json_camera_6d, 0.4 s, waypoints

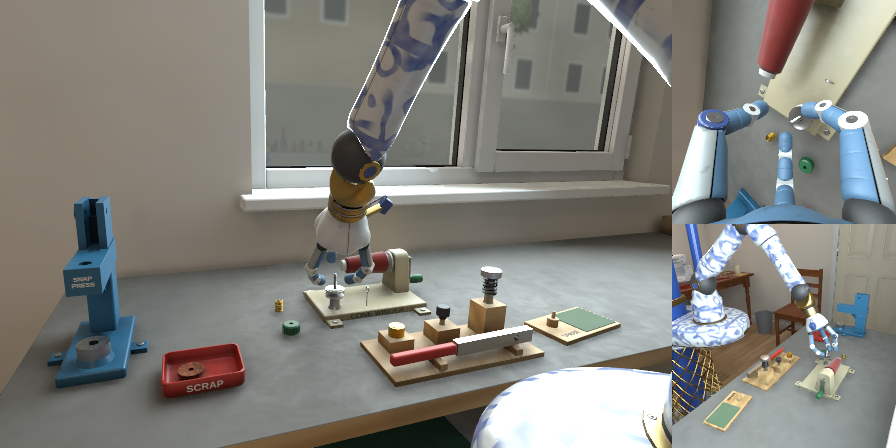R -3 81 756, -13 69 71, 15 73 -67, 43, tips 0 -29 147, 24 17 146, -24 17 146. Base. Camera 325, 3 -98 -22
{"arm": {"position": [-0.003, 0.081, 0.756], "rotation": [0.980, -0.016, 0.197, 0.147, 0.727, -0.671], "gripper": 0.043, "thumb": [0.000, -0.029, 0.147], "index": [0.024, 0.017, 0.146], "middle": [-0.024, 0.017, 0.146]}, "base": [0.000, 0.000, 0.000]}

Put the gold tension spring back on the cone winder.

{"arm": {"position": [-0.043, 0.042, 0.731], "rotation": [0.968, -0.026, 0.251, 0.186, 0.745, -0.640], "gripper": 0.028, "thumb": [0.000, -0.021, 0.147], "index": [0.021, 0.012, 0.146], "middle": [-0.021, 0.012, 0.146]}, "base": [0.000, 0.000, 0.000]}
